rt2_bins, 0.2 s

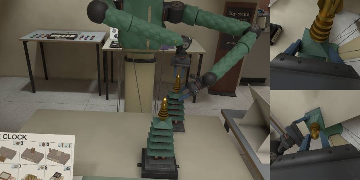R 534 238 364, -1 0 -100, -18 -98 1, 33. L 535 257 236, -2 -82 -58, -100 3 0, 92. Base. Camera 1816 -12 889, -90 -1 -44, -2 100 3

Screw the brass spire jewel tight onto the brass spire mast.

0 129 128 128 128 127 208 179 128 128 128 128 128 128 52 128 128 128
